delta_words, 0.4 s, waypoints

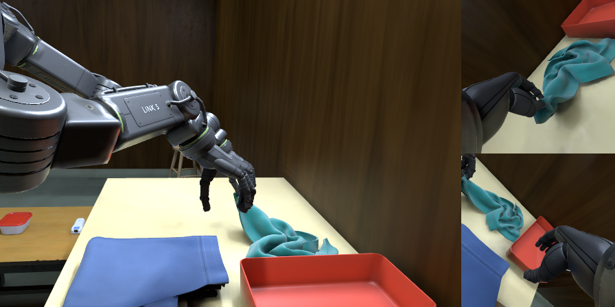R 0 252 671, 0 100 0, 97 0 25, 50, tips 12 8 104, 18 71 105, 4 71 105, -10 71 102, -23 73 92. L 44 341 990, 5 100 1, -100 5 1, 0, tips 14 -39 102, 18 -51 106, 2 -47 104, -10 -43 102, -23 -45 92. Base. Camera 454, 1 23 97, 100 -4 0

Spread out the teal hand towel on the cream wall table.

R away 3 tipaway 0 open 1t500500500i500500500m500500500r500500500 L down 1 away 3 tipaway 0t505469479i499524489m502508495r500500500l500500500 B507582501
